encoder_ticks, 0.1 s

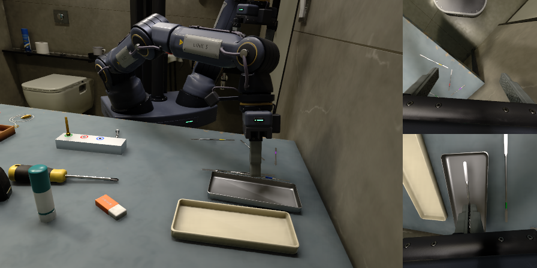R joints -14 70 7 27 -35 75 -34, 732 -85 869, 29 -6 -95, -76 59 -27, 2. L joints -28 19 0 77 -18 94 29, 432 114 1061, 0 0 -100, 0 100 0, 110. Torso joints 396. Camera 1055 -423 1145, -77 48 -42, 50 86 8
1889,2840,2129,2351,1655,2901,1660,2,1729,2261,2053,2927,1846,3114,2376,110,396

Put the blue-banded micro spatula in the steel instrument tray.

1887,2862,2121,2327,1650,2890,1674,0,1729,2260,2053,2927,1846,3115,2376,110,396
